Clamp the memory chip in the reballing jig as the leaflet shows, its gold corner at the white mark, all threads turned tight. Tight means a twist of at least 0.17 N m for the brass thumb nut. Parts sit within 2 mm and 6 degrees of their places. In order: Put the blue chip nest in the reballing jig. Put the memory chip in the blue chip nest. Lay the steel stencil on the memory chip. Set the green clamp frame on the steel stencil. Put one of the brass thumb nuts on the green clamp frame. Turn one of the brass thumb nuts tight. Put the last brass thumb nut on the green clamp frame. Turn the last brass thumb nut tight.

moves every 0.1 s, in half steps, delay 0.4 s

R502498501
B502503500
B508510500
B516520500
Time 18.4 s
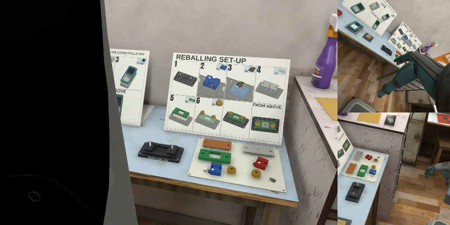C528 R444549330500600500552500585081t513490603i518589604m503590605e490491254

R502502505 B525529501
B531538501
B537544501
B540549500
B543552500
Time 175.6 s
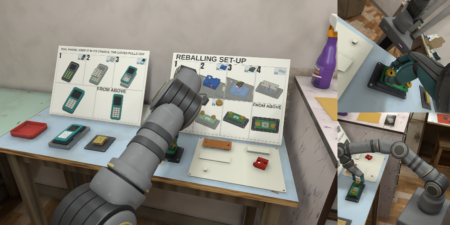C528 R502614417500600500446500416020t513522605i520554606m506555606e504556365

R500498500501646503500
R500498500501646503500m500493497
R500498500501646503500
R502498501500646500500
R502498501500646500500
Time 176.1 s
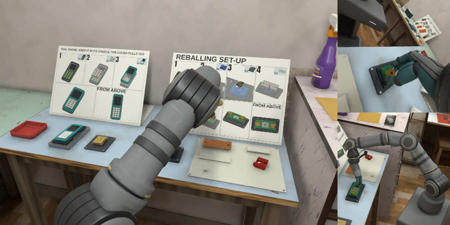C528 R502615417501600500401501485017t512524604i520552605m505554605e510547353

R502498501500646500500
R503500499500640500500
R503500499501620498500
R503500499501598498500
R503500499501578498500
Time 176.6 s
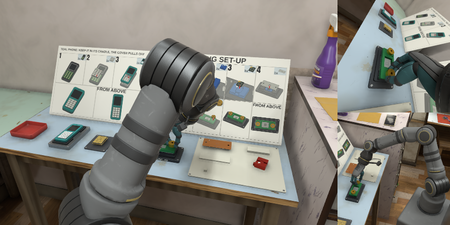C528 R501614418500600500435500576017t512524605i520552606m505554605e503530336

R503500499500570500500
R503500499500564500500
R502498501500562500500t502515496i499490497m499491497
R502498501500560500500
R502498501499558497500
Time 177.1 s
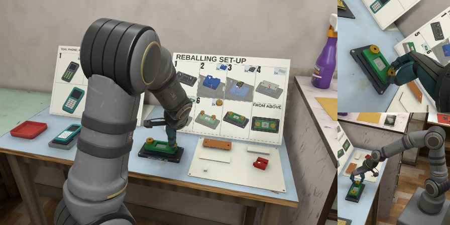C528 R501615417500600499501501600017t512525604i520553606m505555605e485522331

R502500501499560497500
R503500499497580496500
R504500500499608497500
R504498500498630495500
R504498500498642495500
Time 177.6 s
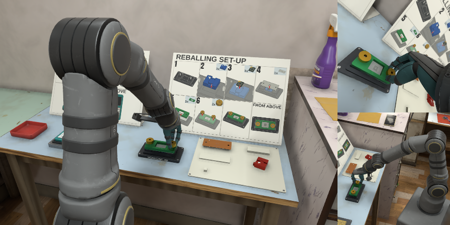C528 R501615417498600500547501588016t512525605i521553606m505555605e475521332

R504498500498644495500
R503500499497646496500
R503500499498646499500t502517494m501494497
R501500498498646499500
R501500498498644499500
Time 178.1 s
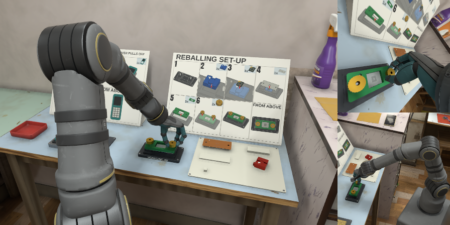C528 R502614417499600500592501538016t513525605i521553606m504554605e467524341

R501500498498644499500
R501500498497644501500
R501500498497644501500
R501500498497626501500
R501498498497604501500
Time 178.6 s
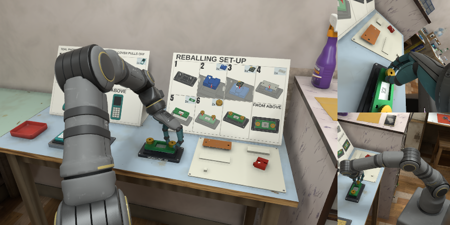C528 R502615417500600501575501434016t512524605i521552606m505553605e462537360

R501498498499568502500
hold
R501498498499514502500
hold
hold
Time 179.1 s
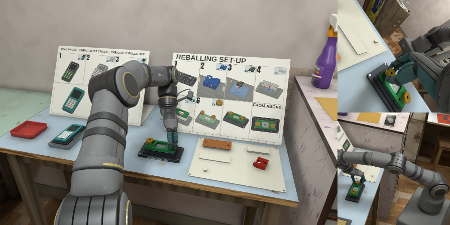C528 R502615417501600500496500400016t512524605i521552606m506553605e471551372

hold
R501498498500496500500t502510497i498495498m500496498
R501498498500488500500t500502500i500499500m500499500
R501498498500472500500t500499500i500501500m500501500
R501500498500452500500t500499500i500502500m500502500
R501500498502422501500t500499500i500502500m500502500
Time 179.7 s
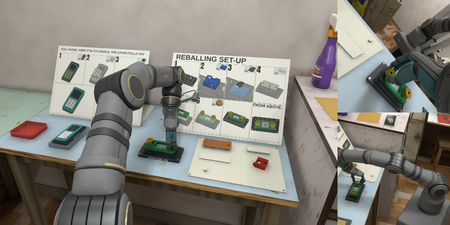C528 R502615417500600500485500401016t512524605i521552606m506554605e474553373

R503500499502392501500t500498500i500503500m500503500
R501498498500372500500t500496500i500504500
R500498500500362500500
R500498500498360499500t500499500i500503500
R502498501500358500500i499502500
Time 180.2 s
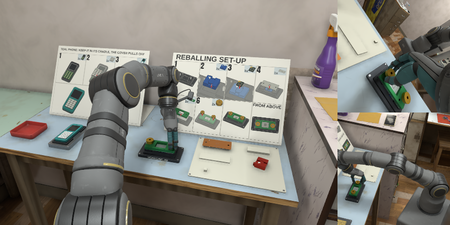C528 R502615417500600500502500400021t513521605i521554606m506555605e470550372

R502498501501358498500t500502500m500501500
R500498500501358498500
R498498499501358498500
R498500499500358500500
R498500499500358500500
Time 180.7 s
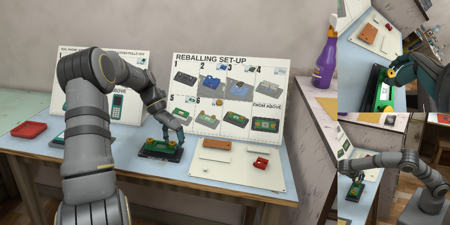C528 R502615417499600500583500445028t513518605i521559606m506558605e462537360

R498500499500364500500
R498498499502384501500
R500498500502408501500
R502498501502426501500
R504498502502436501500
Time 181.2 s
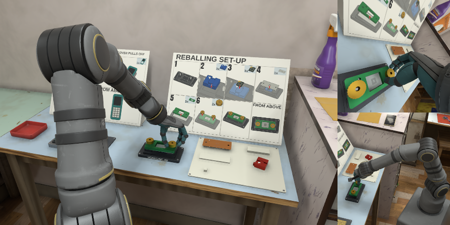C528 R502615418500600499592500539027t513519605i520559606m506559605e466524341

R504498500502440501500
R504498500500440500500
R504498500501440498500
R502498501501440498500
R501498503502438501500
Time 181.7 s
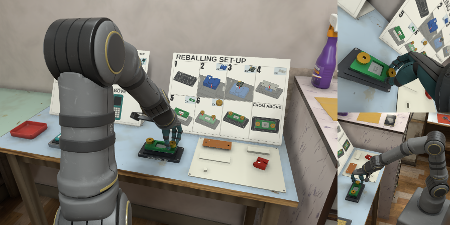C528 R501615417500600499552501586027t513520605i520559606m506559605e473521333

R501498503502422501500
R501498503501398503500
R501496503501376503500
R501496503503364504500
R503498499504360502500
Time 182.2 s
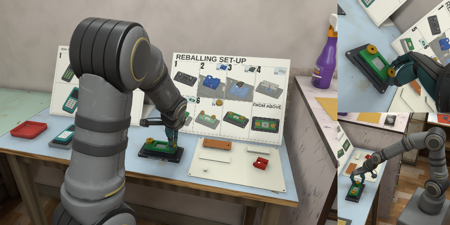C528 R502615417501600499509501600027t513520605i520559606m506559605e483521331

R504500497502358501500
R504502497500358500500t500500499
R504504497498358499500
R504504497498360499500t500501499
R504504497498360499500
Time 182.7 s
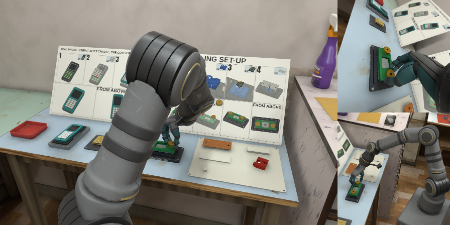C528 R501614418500600500434500575027t513520605i520559606m506559605e501529335

R502504496496374498500
R502504496497394496500
R502504496497428496500
hold
hold
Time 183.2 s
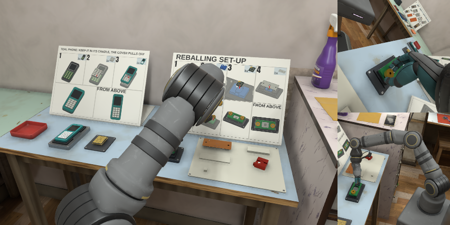C528 R501614418499600501401499487027t513520604i520559606m506559605e511545351

hold
hold
R502498501500502500500i500498499m500499500
R502498501500508500500t500504500i500494499m500495500
R502498501500522500500i500494500
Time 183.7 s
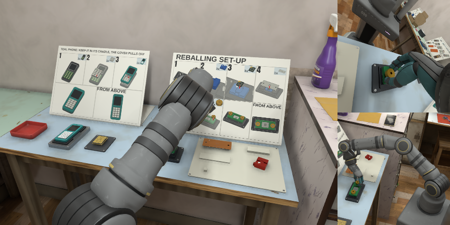C528 R501615417499600500419500442027t513520604i520559606m506559605e508552360

R501498498500540500500m500495500
R501498498500568500500t500498500i500501500m500495500
R501500498500594500500t501508498i499496498m500497498
R500500500500616500500t502519494i498492497m499493496
R500498500500628500500t503527490i498488496m499490495
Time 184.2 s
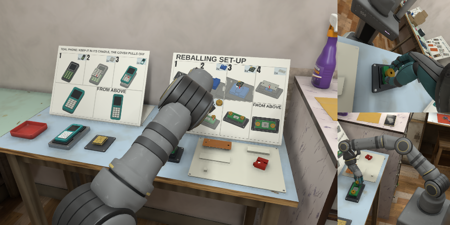C528 R502615418500600500418500443022t513521604i520556605m506556605e508552359

R500498500500634500500t504525491
R500498500499636502500i499488496m500490496
R500498500499638502500t505525490
R501498498500638500500
R501498498500636500500
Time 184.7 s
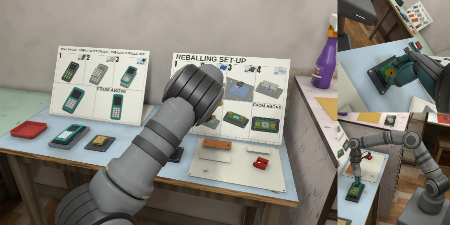C528 R502615418501600500400501495017t512523604i520553604m505553604e510542348

R501498498500632500500
R501500498500618500500
R499500497501600498500
R499500497501586498500
R498500499501576498500
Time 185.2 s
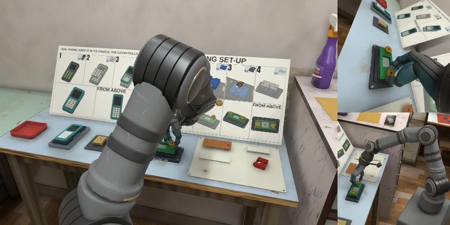C528 R502615418500600499445501583016t511524604i521552604m506552604e499527334

R498498499502568501500
R497498501502562501500
R497498501502560501500t506524491i497487496
R499500502501560498500
R499500502499572497500
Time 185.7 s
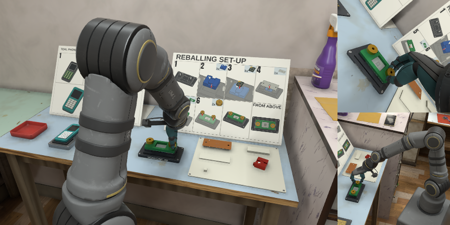C528 R502615417500600499512501599015t512525603i521553605m506553604e482521332

R499500502499588497500
R501498503499606497500
R501498503502620496500
R501498503500628496500
R501500503499634497500
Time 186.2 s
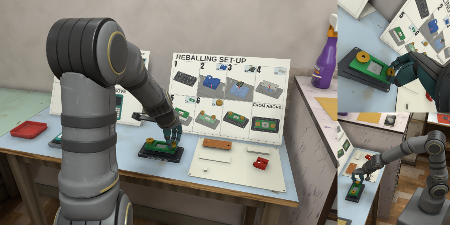C528 R502615417499600499553501585016t512525604i520554605m506553604e473521334

R502500501499636497500
R502500501498636499500
R500500500498628499500
R500500500498610499500t509525490i498489496
R500500500498582499500
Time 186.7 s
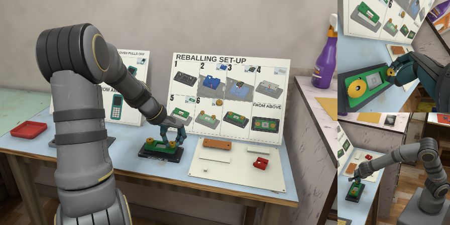C528 R502615417499600500596501529016t512524604i520553605m506552604e464526344

R500500500500550500500t513525490
hold
hold
Rm498487495
hold
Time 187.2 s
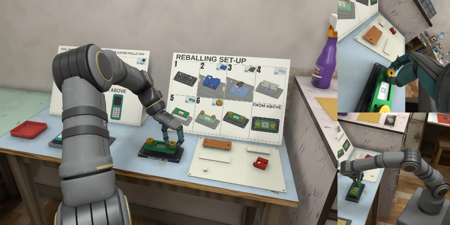C528 R502615418500600500581500442016t507525604i520552605m506554605e461537360

R500500496500504500500
R500500496500528500500
R500500496500556500500
R499500497497556501500
R499500497497538501500
hold
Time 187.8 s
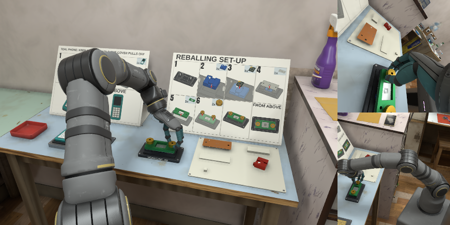C528 R502615418500600500575500434015t515525604i520551605m505554605e462539362

hold
hold
R500500496500534500500
R498500495500558500500
R498500495500558500500
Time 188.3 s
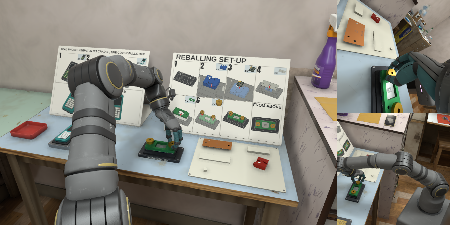C528 R502615418500600500555500417015t513525604i521551605m504554605e464544367

R498500495499538502500
Rt505525490i497488496m500484493
Rt499522491
R493498496
Rt498522491i498491496
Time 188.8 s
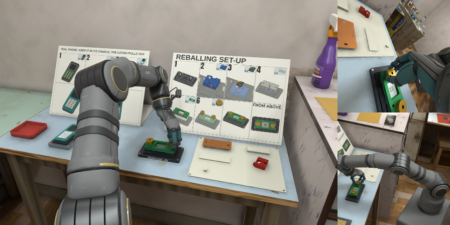C528 R502615418501600500539500408015t512525604i521551605m504554605e466547370

R492498498500516500500
R489498499502546501500t495517493i498492497m501486494
R488498501500558500500
R488498501499546502500
Rt494513494i499491497m501485494
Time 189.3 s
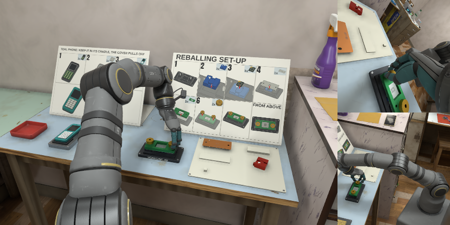C528 R503615418500600500528500404008t520529603i520547604m503553605e468548370

Ri499490496
Rm499485493
Rt493513494i498489496m497484493
Rt495510495m498485493
R490500506t495503499i498495498m500490496
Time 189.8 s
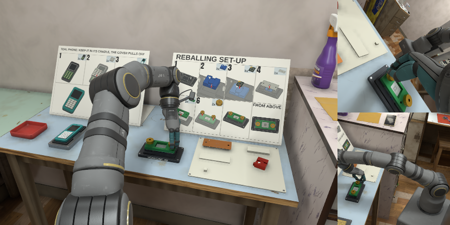C528 R503615417501600499501499400000t523541600i519547604m505551605e471552372

Rt493489503i499504500m501500498
Rt491479505i501512500m500508499
Rt490476505i501513500m501509499
Rt489472506i500511501m501508500
Rt484471505i499504501m500503501
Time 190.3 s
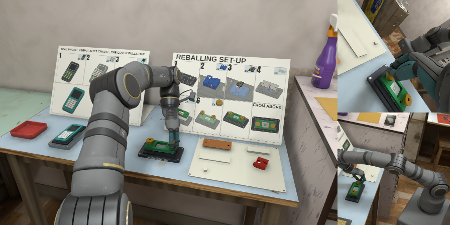C528 R503615417500600499500499400000t524542599i520546605m506550606e471552372

Rt482469504
Rt480466503i500499500
Rt481463502
Rt479461502
Rt478461500
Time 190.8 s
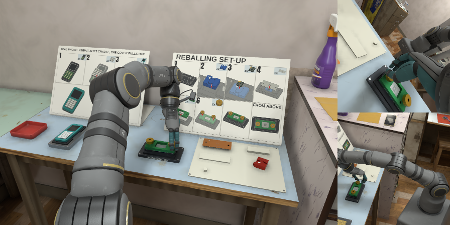C528 R503614416500600499499499400011t523536600i520560605m506560605e471551372

Rt491491499
R501498498500494500500t506514501
R503498499502488501500t511521502
R503498499502474501500t509517501
R503498499500454500500
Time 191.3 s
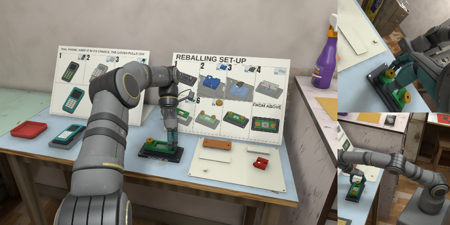C528 R501615418500600499500499400045t504501604i520559605m505559606e471552373

R501500498500422500500
R501500498500392500500t501502500
R501498498500370500500
R501498498500364500500
R500498500500378500500
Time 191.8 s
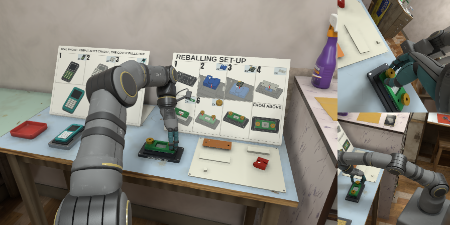C528 R502615418500600500512500401028t512518605i520559605m505559606e470550372

R500498500500402500500
R500498500501436498500
hold
R500500500
hold
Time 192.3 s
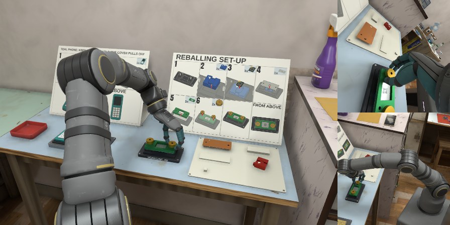C528 R502615417499600500575500434027t512519605i520559605m505559606e461538361

hold
hold
R503498499500504500500t500506500i500495500m500494500
R503498499500508500500
R503498499500520500500t500506500i500495500m500494500
